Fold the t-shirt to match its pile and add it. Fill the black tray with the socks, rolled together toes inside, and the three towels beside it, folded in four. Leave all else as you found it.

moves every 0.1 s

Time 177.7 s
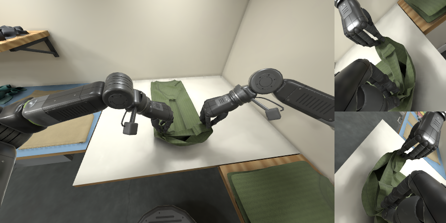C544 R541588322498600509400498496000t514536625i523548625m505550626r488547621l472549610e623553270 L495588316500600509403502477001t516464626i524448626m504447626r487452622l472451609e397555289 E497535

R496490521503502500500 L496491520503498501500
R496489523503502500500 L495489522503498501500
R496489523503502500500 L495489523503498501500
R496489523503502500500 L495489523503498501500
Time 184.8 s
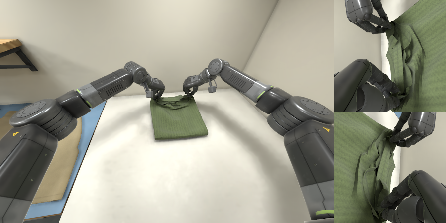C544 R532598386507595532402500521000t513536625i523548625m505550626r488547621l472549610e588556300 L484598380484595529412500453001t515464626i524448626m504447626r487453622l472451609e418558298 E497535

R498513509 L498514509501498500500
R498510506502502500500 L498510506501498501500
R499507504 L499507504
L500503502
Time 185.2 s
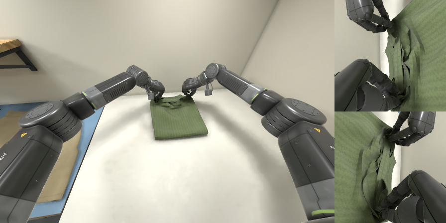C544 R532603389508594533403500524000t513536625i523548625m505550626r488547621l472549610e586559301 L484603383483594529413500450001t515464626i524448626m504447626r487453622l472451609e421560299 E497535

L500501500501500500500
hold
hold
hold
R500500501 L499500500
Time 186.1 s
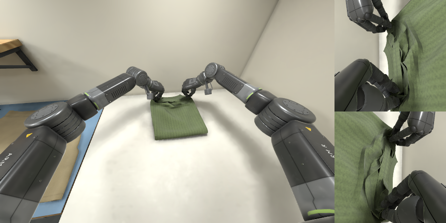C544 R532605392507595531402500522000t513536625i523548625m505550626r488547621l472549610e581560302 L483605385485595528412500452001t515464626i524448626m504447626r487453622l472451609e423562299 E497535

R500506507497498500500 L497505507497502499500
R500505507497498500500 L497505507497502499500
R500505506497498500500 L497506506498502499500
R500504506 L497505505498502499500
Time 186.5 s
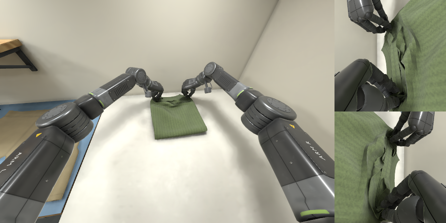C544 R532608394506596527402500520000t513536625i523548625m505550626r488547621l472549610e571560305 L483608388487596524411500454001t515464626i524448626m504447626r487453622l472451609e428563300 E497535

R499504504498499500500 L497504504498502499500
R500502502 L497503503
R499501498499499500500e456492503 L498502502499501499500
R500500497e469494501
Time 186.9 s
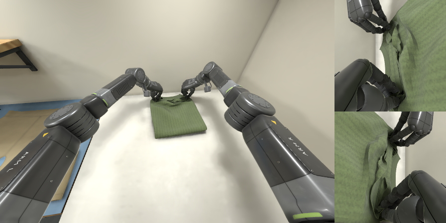C544 R532610396504597524402500518000t513536625i523548625m505550626r488547621l472549610e556558307 L482610390489597522410500456001t515464626i524448626m504447626r487453622l472451609e432563301 E497535

hold
hold
hold
hold
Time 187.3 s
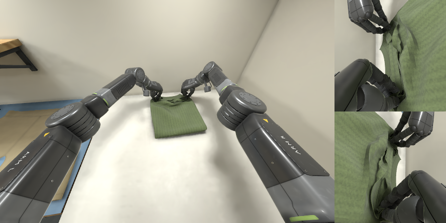C544 R532609396505597524402500518000t513536625i523548625m505550626r488547621l472549610e552557307 L482610390490597522410500457001t515464626i524448626m504447626r487453622l472451609e432563301 E497535

hold
Rt504525490 Lm500508496
Rt503516494i498497498m499499498r499506501l499505500 Lt501484494i497506497m500501498r500494501l499495501
Rt502499498i498511501m499512500r499514501l498515501 Lt500501498i498493500m500490499r500487501l498486501
Rt502487499i499520501m499519499r499525502l500521500 Lt500513499i499483500m501487499r499479500l499480500
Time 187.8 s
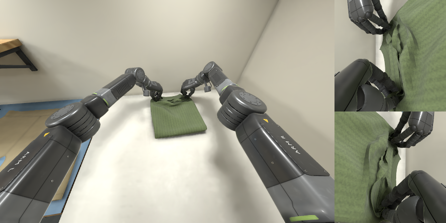C544 R532610396505597524402500518002t514537624i522553626m504556626r487556622l470558610e552557307 L482610390490597522410500456005t515463624i522444626m504441625r487444623l471442610e432563301 E497535

Rt502484500i499521500r500518500 Lt500517500i499482499m501487499r500485499l501481499
Rt501484500i499520498m500512499r501510499l501508499 Lt500516500i498483498m500489500r501492499l502489499
Rt500494500i499509499m500505500r501503499l501506499 Lt500507500i498492499m500494500r501494500l501494499
Rt500499500i500502500 Lt500501500i499499500
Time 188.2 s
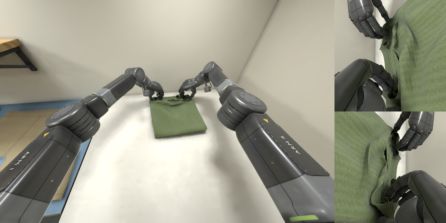C544 R532610396505597524402500518037t515521624i521574625m504571625r488571622l472572609e552557307 L482610390489597522410500456036t515479624i520426625m504429625r488431622l472427609e432563301 E497535

Lr500496500
Ri500498500r500501500
hold
Ri500499500 Li500501500
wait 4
R500498496 L500498498
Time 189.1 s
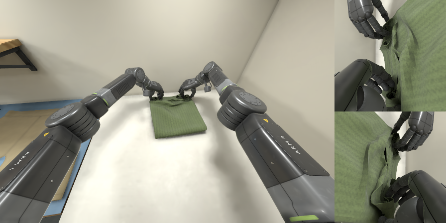C544 R532610396505597524402500518035t515522624i521571625m504572625r488572622l472574609e552557307 L482610390489597522410500456034t515478625i521429625m504429625r488428622l472426609e432563301 E497535

R501493497e520502500 L499494497
R502487495e539504499 L498488496
R505480492 L497479495
R506471492 L497471493
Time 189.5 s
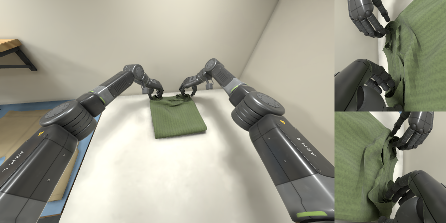C544 R533604395505597524402501518035t515522624i521571625m504572625r488572622l472574609e564557306 L481604389489597522410500456034t515478625i521429625m504429625r488428622l472426609e430562301 E497535

R507463491 L495463491
R506460491 L493461491e490480499
R504472493 L495472494
hold
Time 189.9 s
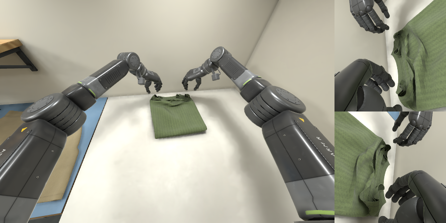C544 R536592394505597525402500518035t515522624i521571625m504572625r488572622l472574609e571552306 L479592387489597522410500456034t515478625i521429625m504429625r488428622l472426609e426555301 E497535

hold
L500499499
R499498498
hold
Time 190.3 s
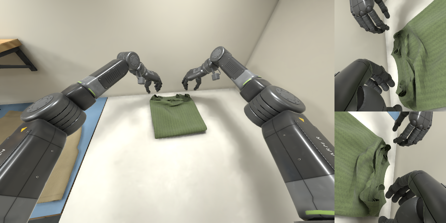C544 R535592393505597524402500518035t515522624i521571625m504572625r488572622l472574609e571552305 L479592387489597522410500456034t515478625i521429625m504429625r488428622l472426609e426555300 E497535

hold
hold
R499499497 L500499498
hold
R500499497 L500499498
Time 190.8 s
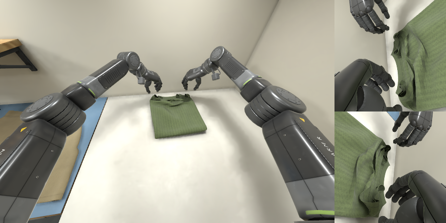C544 R535592393505597524402500518035t515522624i521571625m504572625r488572622l472574609e572552305 L479592387490597522410500457034t515478625i521429625m504429625r488428622l472426609e425555300 E497535

hold
hold
hold
R501497493500503501500t500501500i500499500m500498500r500496500l500496500 L500497493500497499500t500499500i500501500m500501500r500504500l500504500
R502495487499506502500t500506499i500497499 L501495486499494498500t500494499i500503500
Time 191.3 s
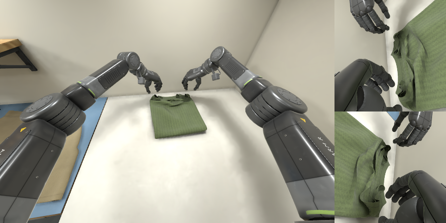C544 R535592393505597524402500519034t515522624i521571625m504571625r488571622l472573609e574552305 L480592386490597521411500455034t515478625i521429625m504429625r488429622l472427609e424555300 E497535

R504494480498510502500t500502500i500498500r500498500l500498500 L502494479499490498500t500497500i500502500m500502500r500502500l501503500
R504493475498512503500t500503500r500499500l500499500 L504494475499488497500t500496500m500501500r500501500
R504494473498514503500t501509498i500495499m500497499e540499483 L504494472499486496500t501490498i500505499m500503499r500501500
R504495472497514504500t500499500i500501500m501500500e535497483 L503495471498486496500t500499500i500501500m499500500
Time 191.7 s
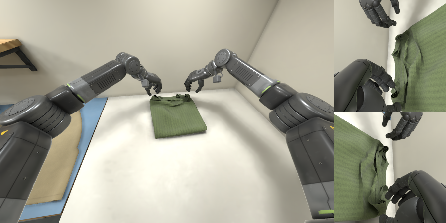C544 R537590384505598521406497534027t515527624i521568625m504569625r488568622l472570609e590553299 L481590377490598519419503442026t515472624i520432625m504431625r488432622l473430609e414554297 E497535

R503496472497514504500t500506499i500497500m500498500 L504496471498486496500t500494498i500504499m500502499
R504496472497513504500t499496502i500501501 L504497472498486496500t499505501i501499501m500501501
R504497472497513503500t500503500i500498500m500499500 L504498471498486496500e487495494
R504498472497514503500t500497501i500501500 L504498471498486496500
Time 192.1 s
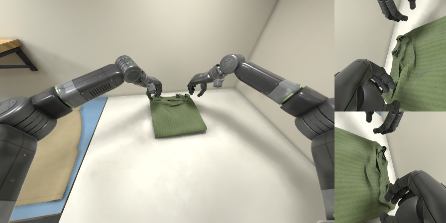C544 R538589375504598517413495549024t515529624i521567625m504568625r488568622l472570609e602552292 L482589367492599515430505429022t515470623i521434625m504432625r488432622l473430609e407553294 E497535

R503498471497514504500t500498500 L504498470499486496500
R504499470498514504500 L504499470499486496500
R504499470498513503500 L505500470499486496500
R503500469498513503500i500499500 L505501469499487497500
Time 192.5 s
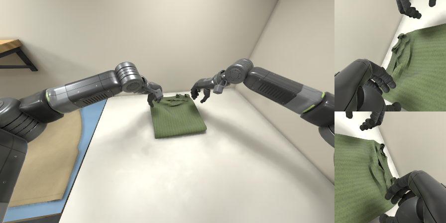C544 R540589362502599513426492567026t515527624i521568625m504568625r488568622l472570609e611551284 L484589354495599512447508415026t515473624i521433626m504432626r488432622l473430609e403553293 E497535

R503503469498513503500e517497482 L506503469499487497500
R503506469498513503500 L506505469499487497500
R502508468499513503500 L506508469499487497500e502501501
R502510468499513503500 L507510468499487497500
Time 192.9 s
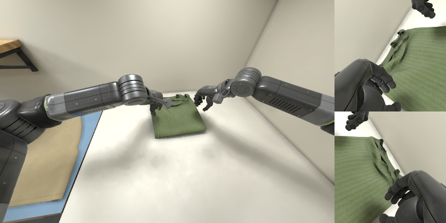C544 R541592350500599511440491579026t515526624i521567625m504568625r488568622l472570609e618551277 L487592342497599511464509407026t515473624i521433626m504432626r488432622l473430609e403554293 E497535

R502512467499513503500 L507512467500487496500
R501513467498513503500 L508513468500487496500
R500512469499512503500 L507513471500488497500
R500510474499510502500 L506511475500490498500
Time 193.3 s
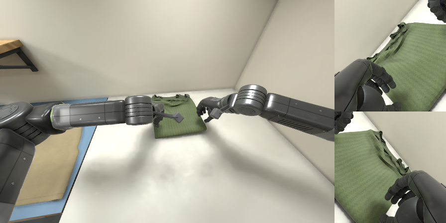C544 R542597337497599510455489589026t515526624i521567625m504568625r488568622l472570609e623554270 L490597330500599511481511402026t515473624i521433626m504432626r488432622l473430609e406557294 E497535

R500508480499508502500 L504509480499493499500
R500506486499505501500 L502506486499495499500e507502503
R499503491500503501500 L501503492
R499500496500501500500
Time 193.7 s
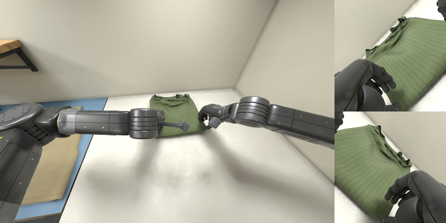C544 R542600332496599510463489592026t515526624i521567625m504568625r488568622l472570609e624555268 L491600325501599510489510401026t515473624i521433626m504432626r488432622l473430609e409559295 E497535

L500499499500500500500
hold
hold
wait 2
R499499501
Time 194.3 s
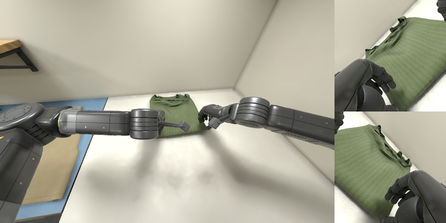C544 R542600331496599510463489592026t515526624i521567625m504568625r488568622l472570609e624555268 L492600324501599510489510401026t515473624i521433626m504432626r488432622l473430609e409559296 E497535

hold
R499500500 L498500499
hold
L499499499
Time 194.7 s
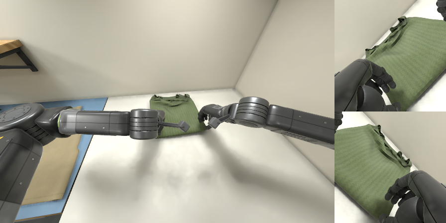C544 R542600332496599510463489592026t515526624i521567625m504568625r488568622l472570609e624555268 L491600324501599510489510401026t515473624i521433626m504432626r488432622l473430609e409559295 E497535

hold
Lt500502501i500497500
Lt500516502i500480499m500489500r500495500
Lt498537498i500460494m500468497r499481501l498489500
Lt498551488i500447484m500451490r499460496l497471495
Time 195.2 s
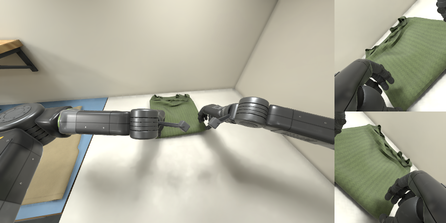C544 R542600332496599510463489592026t515526624i521567625m504568625r488568622l472570609e624555268 L492600324501599510489510401043t515482626i522421626m504427626r488430622l473429609e409559295 E497535

Lt500544484m500451484r500446485l495459487
Lt500527486i499480490l495459477
Lt502513489i500490493l499474480
Lm500494496r500492494l502488488
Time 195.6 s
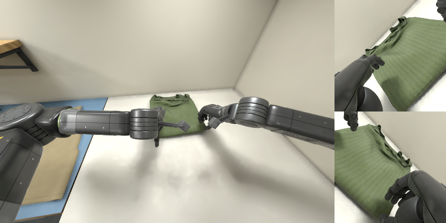C544 R542600332496599510463489592026t515526624i521567625m504568625r488568622l472570609e624555268 L492600324501599510489510401096t514532611i521375611m504373611r487375609l467383593e409559295 E497535

Lt501503496i500496497r500496496l502495494
Ll501498497
Rt500498500i500504500
Rt500484502i500520500m500511501r500504500l500501500
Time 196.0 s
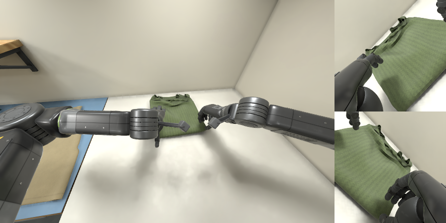C544 R542600332496599510463489592026t515526624i521568625m504568625r488568622l472570609e624555268 L492600324501599510489510401096t515536606i521370607m504370608r487370604l469375584e409559295 E497535

Rt498463498i500542494m500527499r499519500l499511500
Rt498450489i500548488m500550490r499540495l498525497
Rt500453481i500540484m500546486r500554485l495543485
Rt500473486m500535484r501539485l498541477
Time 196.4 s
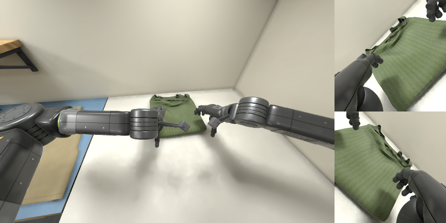C544 R542600332496599510463489592096t513485621i521612618m504605622r487597621l470588608e624555268 L492600324501599510489510401096t515536606i521370607m504370608r487369604l469375583e409559295 E497535

Rt502487490i500512492m500517490r501521489l500525482
Rt502492493r500509493l502510490
hold
R499498499500499500500i500501499l500504496 L499498503500501500500
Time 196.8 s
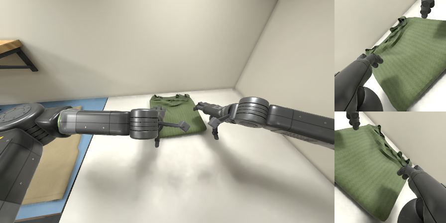C544 R542600332496599510463489592096t515464607i521629608m504630609r487630605l470621588e624555268 L492600324501599510489510401096t515536606i521370607m504370608r487369604l469375583e409559295 E497535

R499497500500497500500l499504495 L500496510500504501500
R498496502499494499500 L502494519500507501500
R497495503499492499500 L503493526500510502500
R495495504499490499500 L503493530501512502500
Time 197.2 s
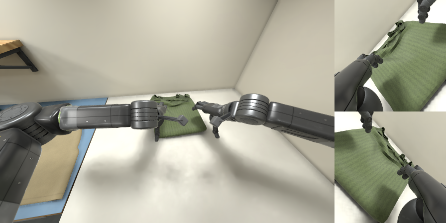C544 R542599332496600509457491590096t515464606i521630607m504630608r487630604l469625583e624555268 L493599331500600510481509402096t515536606i521370607m504370608r487369604l469375583e408558295 E497535

R495496504499490500500 L503493530501513502500
R494497503499490500500e498495504 L504494529500513502500e501493501
R494497503499490499500 L505495528500513502500
R493497503500490499500 L505495526501513502500
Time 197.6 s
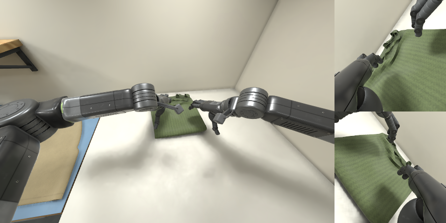C544 R540598334496600507444492583096t515464606i521630607m504630608r487630604l469625583e623553270 L495596343498600510463508408096t515536606i521370607m504370608r487369604l469375583e409555296 E497535

R493498503499490499500 L505496525501513502500
R492498503499490500500 L505497524500513502500
R492498503499490499500 L505498523500513502500
R492498503499490499500 L505498521501513502500
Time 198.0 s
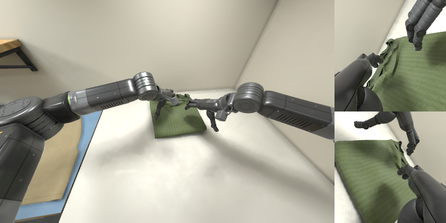C544 R537598335496600505434493575096t515464606i521630607m504630608r487630604l469625583e621553272 L497596352497599510448507415096t515536606i521370607m504370608r487369604l469375583e412555297 E497535

R492498503499490499500 L505498520501512502500
R491499503500489500500 L506499518501512502500
R489500503500487499500 L507500517501511502500
R487500504500486499500 L509501516501511502500
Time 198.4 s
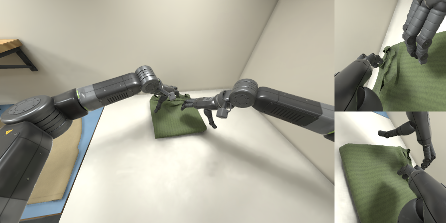C544 R534598337496600503424495565096t515464606i521630607m504630608r487630604l469625583e618553276 L499596360495599511434505425096t515536606i521370607m504370608r487369604l469375583e417555299 E497535

R485501504499486499500 L509502516502511502500
R484502504499486499500 L509503515502511501500
R483503503500485499500 L510505515502510501500
R482503503500485499500 L510506514502510502500
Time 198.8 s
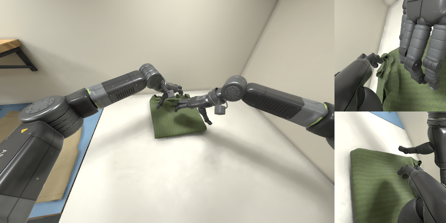C544 R529599339497600502412497548096t515464606i521630607m504630608r487630604l469625583e613554282 L503597367495599514423505436096t515536606i521370607m504370608r487369604l469375583e424557300 E497535

R482505503500486499500 L510507513502511502500
R482506503500486499500e482502516 L509508512502511502500
R483506502500486499500 L507509511502510501500
R484506502500485499500 L506509509502510502500
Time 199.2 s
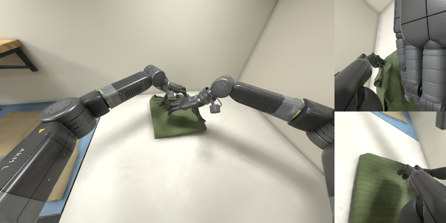C544 R522602340498600501404498530096t515464606i521630607m504630608r487630604l469625583e606556288 L507601373494598517415503448096t515536606i521370607m504370608r487369604l469375583e432559302 E497535

R486508501499485499500 L504511508502510502500
R489510500500487499500 L503512506501510502500
R492512499500490499500 L501514505501508501500
R494515498500494499500 L500516503
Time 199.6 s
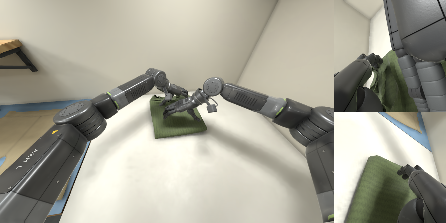C544 R517606341500600500400500509096t515464606i521630607m504630608r487630604l469625583e601559292 L509607377494598519408502461096t515536606i521370607m504370608r487369604l469375583e438562302 E497535

R495518498 L499519501501502500500
R496518499 L498517501
R498514499 L499514500e503505500
R498509499 L499508500
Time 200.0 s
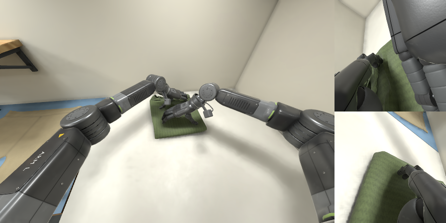C544 R515613341500600500400500507096t515464606i521630607m504630608r487630604l469625583e599562293 L509614378494598520407502463096t515536606i521370607m504370608r487369604l469375583e439566301 E497535

L499503499
R499500499
hold
hold
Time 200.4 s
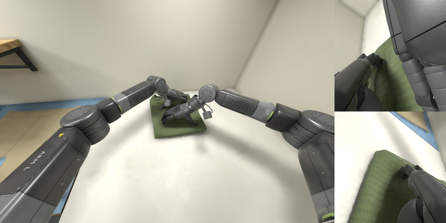C544 R515614341500600500400500507096t515464606i521630607m504630608r487630604l469625583e599563293 L509615378494598520407502463096t515536606i521370607m504370608r487369604l469375583e439566301 E497535

hold
hold
hold
hold
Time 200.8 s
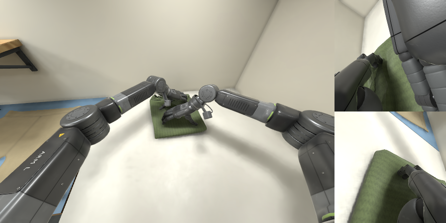C544 R515614341500600500400500507096t515464606i521630607m504630608r487630604l469625583e599563293 L509615378494598520407502463096t515536606i521370607m504370608r487369604l469375583e439566301 E497535

L499499499
R499500499 L499500499
R499501499 L499501499
R499502499 L499501499
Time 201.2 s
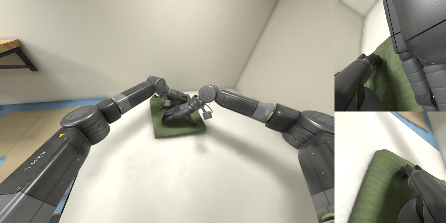C544 R515615341500600500400500507096t515464606i521630607m504630608r487630604l469625583e599563293 L509615378494598520407502463096t515536606i521370607m504370608r487369604l469375583e440566301 E497535

R499502499 L499501500
L499501500
R499501499 L499501499
R499501499 L499501499t500500501
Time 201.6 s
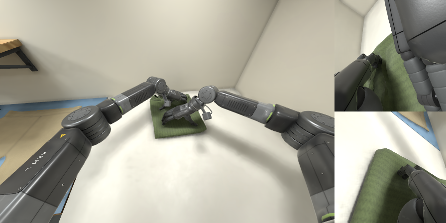C544 R515616341500600500400500507096t515464606i521630607m504630608r487630604l469625583e599564293 L509616378494598520407502463096t515537606i521370607m504370608r487369604l469375583e440566301 E497535

R499502499 L499501499
hold
R500501499 L499500499
R499501499
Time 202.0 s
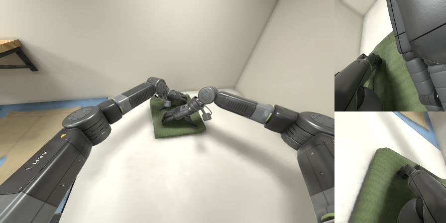C544 R515617341500600500400500507096t515464606i521630607m504630608r487630604l469625583e599564293 L509617378494598520407502463096t515537606i521370607m504370608r487369604l469375583e440567301 E497535

R499502499 L499501499t500499500
R499502499
hold
L499500499
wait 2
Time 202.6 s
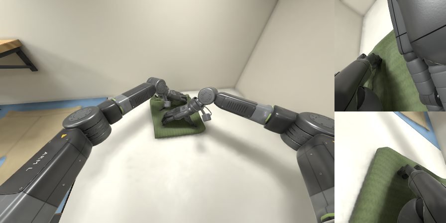C544 R515617341500600500400500507096t515463606i521630607m504631608r487630604l469625583e599565293 L509617378494598520407502463096t515537606i521370607m504369608r487369604l469375583e440567301 E497535

L499500499
hold
R501500498500499500500 L499500498500499500500
R503501497500497500500 L499501496500497500500
R505501495500495500500m500499500 L498501494500495499500t500498502
R507501493500493499500 L498501492500493499500
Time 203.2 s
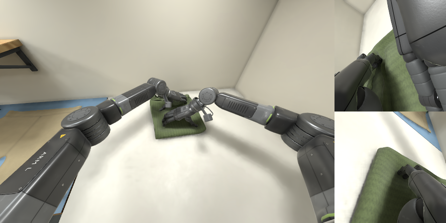C544 R516617340500600500400500504096t515464606i521630607m503631608r487630604l469625583e600565292 L509617377493598519408502460096t514537606i521370607m504369608r487369604l469375583e439567301 E497535

R508501492500492499500 L497501490500492500500m500501500
R509501492500492500500 L498501490500492500500i500501500
R510501492499492500500m501499501 L498502490500492500500t503499501
R509501492499492499500 L498502490500492499500
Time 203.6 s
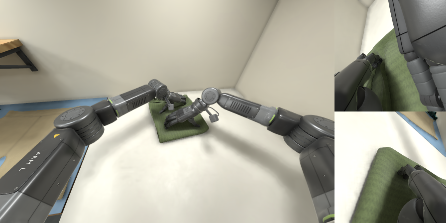C544 R520618338500600500400500494096t515464606i521630607m503631607r487630604l469625583e601566291 L509617374491598518413501450096t513536606i521370606m504369608r487369604l469375583e435566301 E497535

R509501493500492499500m502499501 L498502489501492499500i501501501
R509501493500492500500m502498501 L497502490501492500500t504499501
R509502493499492500500 L498502489500492500500
R509502493499492499500 L498502489500492500500
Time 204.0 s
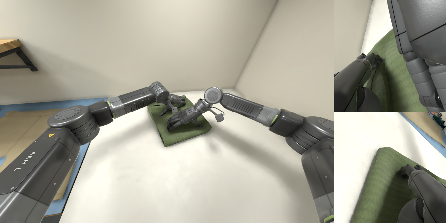C544 R523618336499600500401500484096t515464606i521630607m504631608r487630604l469625583e603567290 L508618371489598518418502442096t514537606i521370606m504369608r487369604l469375583e432565301 E497535

R509501494500492499500 L498502489500492499500t504498502
R509501494500492500500 L498502489500492499500t504498502
R509502494500492500500m501498502 L498503489500492499500m500501501
R508502494500491499500 L498503489500492500500t504498502i500502502
